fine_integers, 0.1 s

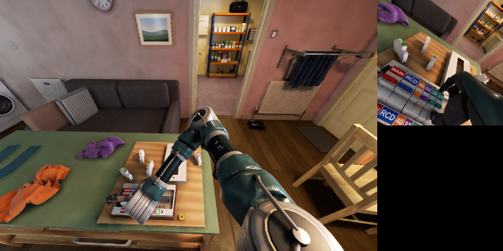R 421 -84 893, 10 7 -99, 75 -67 3, 26, tips 14 19 124, 16 75 126, 6 45 62, -10 43 56, -22 42 51. Base. Camera 120 -57 1490, 61 -49 -62, -63 -78 0
42086,-8400,89250,-28393,-12724,-1827,2609,1385,1924,12427,1555,7543,12594,606,4523,6250,-979,4268,5608,-2183,4172,5064,0,0,0

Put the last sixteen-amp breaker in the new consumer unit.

42040,-8504,89308,-28395,-12722,-1797,3127,1385,1424,12427,1555,8043,12594,606,4423,6449,-979,4168,5708,-2183,4072,5164,-2,3,-1
